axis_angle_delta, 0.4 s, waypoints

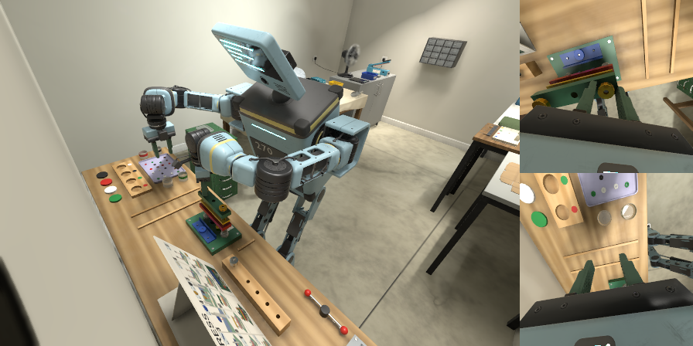R 414 -342 221, -1 -1 -100, -99 11 1, 46. L 401 -85 168, 0 1 -100, -56 -83 0, 35. Base. Camera 804 539 761, -62 -54 -58, -68 73 5

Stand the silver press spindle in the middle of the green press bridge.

right position: 0.0 0.0 0.0; rotation: -0.19 -0.98 -0.04 0.6
left position: 0.8 2.1 4.0; rotation: 0.00 0.00 1.00 13.6; gripper: 4.0
base: 0.0 0.0 0.0
